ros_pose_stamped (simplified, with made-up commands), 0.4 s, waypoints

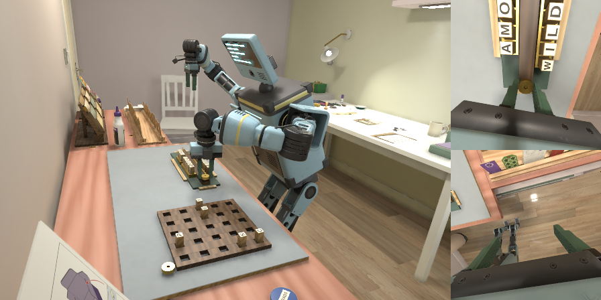R 365 -350 1258, 0 0 -100, 0 -100 0, 110. L 502 307 1039, 0 0 -100, -98 18 0, 29. Base. Camera 836 1257 1509, -37 -86 -35, -92 38 4
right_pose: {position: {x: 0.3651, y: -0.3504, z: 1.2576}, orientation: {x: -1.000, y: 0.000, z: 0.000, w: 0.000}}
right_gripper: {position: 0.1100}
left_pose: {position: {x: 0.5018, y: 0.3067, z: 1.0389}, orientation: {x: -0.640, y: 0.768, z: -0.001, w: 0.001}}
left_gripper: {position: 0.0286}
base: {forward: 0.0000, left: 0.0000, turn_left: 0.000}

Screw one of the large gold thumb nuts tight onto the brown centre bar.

right_pose: {position: {x: 0.3651, y: -0.3499, z: 1.2574}, orientation: {x: -1.000, y: 0.000, z: 0.000, w: 0.000}}
left_pose: {position: {x: 0.5021, y: 0.3079, z: 1.0369}, orientation: {x: -0.256, y: 0.967, z: 0.003, w: 0.000}}
left_gripper: {position: 0.0000}
base: {forward: 0.0000, left: 0.0001, turn_left: 0.000}
